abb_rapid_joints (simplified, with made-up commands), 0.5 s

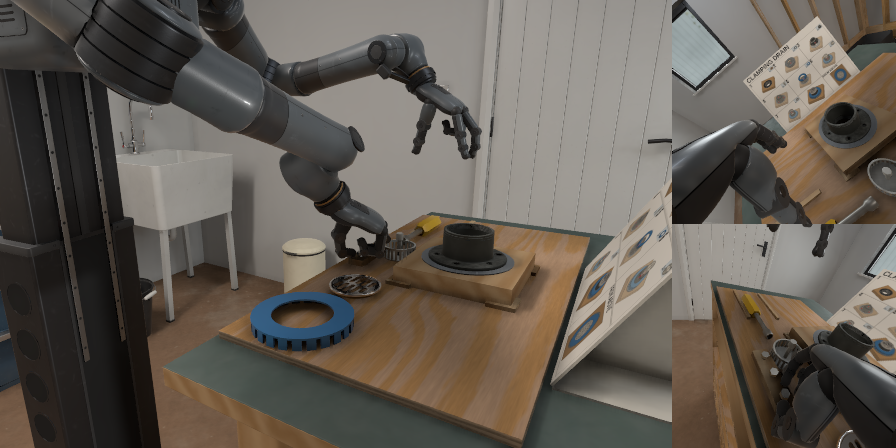R joints 58 7 -89 73 -152 40 -107, 382 230 22, -14 20 -97, 83 55 0, 9, tips 17 29 107, 26 64 109, 6 44 75, -13 40 67. L joints -15 52 9 120 52 -64 5, 484 416 209, 1 -1 -100, -99 17 -1, 96, tips 17 10 123, 28 -100 125, 6 -104 125, -13 -40 66. Torso joints 859. Base. Camera 690 -535 319, -41 87 -27, 91 42 0
T_ROB_R: MoveAbsJ [57.7,6.9,-88.8,73.2,-151.6,40.1,-106.6], v10, fine, tool0;
T_ROB_R: g_MoveTo 8.6;
T_ROB_R: Set_thumb [17.4,29.0,107.0];
T_ROB_R: Set_index [25.6,64.4,108.6];
T_ROB_R: Set_middle [5.6,43.9,75.1];
T_ROB_R: Set_ring [-13.1,40.4,67.0];
T_ROB_L: MoveAbsJ [-14.5,52.2,8.8,120.2,51.6,-63.9,5.4], v10, fine, tool0;
T_ROB_L: g_MoveTo 96.0;
T_ROB_L: Set_thumb [16.8,10.4,122.7];
T_ROB_L: Set_index [28.5,-100.1,125.4];
T_ROB_L: Set_middle [5.6,-104.1,124.8];
T_ROB_L: Set_ring [-13.1,-40.1,66.3];
Set_torso [859.3];
Set_base [0.0,0.0,0.0];

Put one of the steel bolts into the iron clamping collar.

T_ROB_R: MoveAbsJ [57.7,6.7,-88.8,72.7,-151.4,39.9,-106.7], v10, fine, tool0;
T_ROB_R: g_MoveTo 2.4;
T_ROB_R: Set_thumb [17.5,33.3,107.3];
T_ROB_R: Set_index [25.6,59.4,108.6];
T_ROB_R: Set_middle [5.6,44.6,75.0];
T_ROB_R: Set_ring [-13.1,40.4,66.2];
T_ROB_L: MoveAbsJ [-14.4,52.2,8.8,120.1,51.7,-63.9,5.4], v10, fine, tool0;
T_ROB_L: g_MoveTo 95.9;
T_ROB_L: Set_thumb [16.5,10.3,122.6];
T_ROB_L: Set_index [28.8,-104.2,123.5];
T_ROB_L: Set_middle [5.6,-104.3,124.8];
T_ROB_L: Set_ring [-13.2,-40.0,66.2];
